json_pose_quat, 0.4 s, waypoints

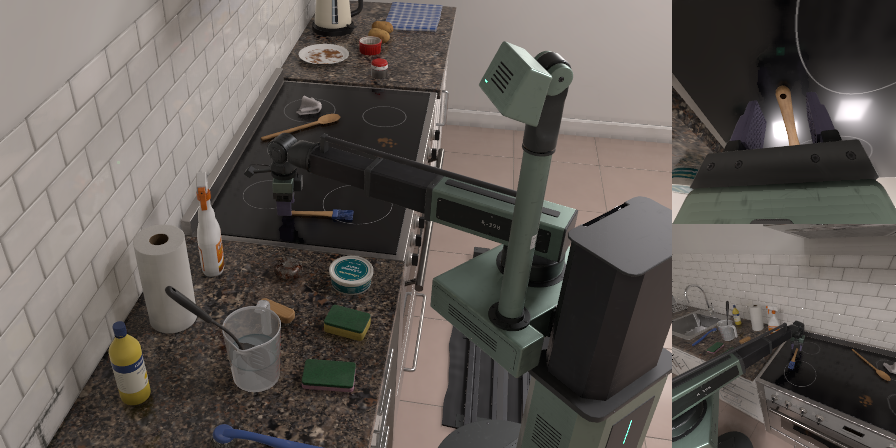R 688 285 28, 1 0 -100, 78 -63 0, 52. Base. Camera -799 1140 1206, 67 -46 -59, -57 -82 -1
{"arm": {"position": [0.688, 0.285, 0.028], "rotation": [0.001, -0.902, -0.431, -0.004], "gripper": 0.052}, "base": [0.000, 0.000, 0.000]}

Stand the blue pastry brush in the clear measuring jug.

{"arm": {"position": [0.688, 0.285, 0.009]}}
